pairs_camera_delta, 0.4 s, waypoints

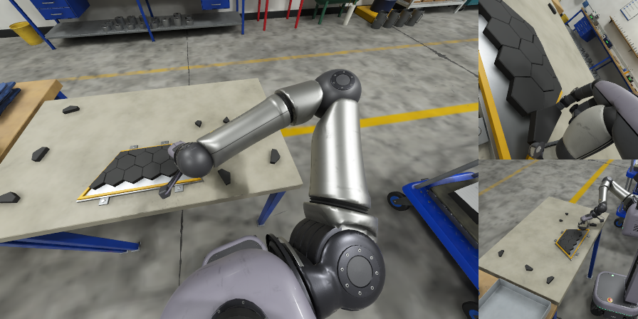R -175 13 492, -10 42 90, -64 -72 26, 34, tips 13 8 105, 12 70 105, 6 37 53, -8 35 47. Base. Head -21 58. Camera 473, 0 -53 -85

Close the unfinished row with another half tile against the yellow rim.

position x=+0 y=+7 z=+13 rotation rx=+0.0 ry=+0.2 rz=+0.4 grip=-15 thumb thumb_x=+1 thumb_y=+13 thumb_z=-1 index index_x=+1 index_y=-13 index_z=-1 middle middle_x=+0 middle_y=+0 middle_z=+0 ring ring_x=+0 ring_y=+0 ring_z=+0 | base forward=+0 left=+0 turn_left=+0.0 | head pan=+0.1 tilt=-0.1
